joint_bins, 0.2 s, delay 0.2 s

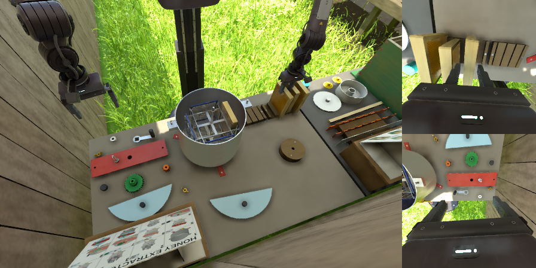R joints 119 58 -131 96 -73 13 111, 487 -365 430, 0 0 -100, 23 -97 0, 110. L joints 69 81 -124 97 -35 -9 -67, 284 453 167, 0 0 -100, 17 -99 0, 39. Torso joints 917. Base. Camera 957 -88 945, -52 7 -85, 16 99 -1

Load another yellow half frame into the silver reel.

128 128 128 128 128 128 128 255 128 127 128 127 128 128 127 91 128 128 128 128
